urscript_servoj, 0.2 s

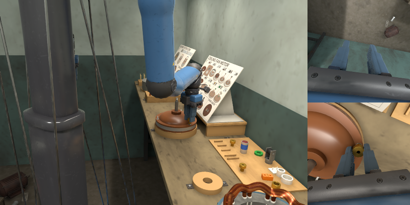R joints -3 3 92 0 -95 -157, 474 -194 86, 0 0 -100, -34 -94 0, 23. L joints 44 -7 125 1 -103 -2, 347 458 216, 19 18 -97, -67 74 1, 40. Torso joints 845. Base. Camera -521 -591 515, 81 49 -32, 52 -85 2
servoj([-0.0564, 0.0588, 1.6090, 0.0008, -1.6551, -2.7368]) # right
rq_move(192) # right
servoj([0.7762, -0.1214, 2.1890, 0.0148, -1.7971, -0.0302]) # left
rq_move(147) # left
set_torso([0.845])
set_base([0.000, 0.000, 0.0000])

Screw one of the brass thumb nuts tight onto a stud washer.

servoj([-0.0535, 0.0567, 1.6099, 0.0021, -1.6541, -2.3034]) # right
rq_move(213) # right
servoj([0.7753, -0.1230, 2.1917, 0.0143, -1.7976, -0.0293]) # left
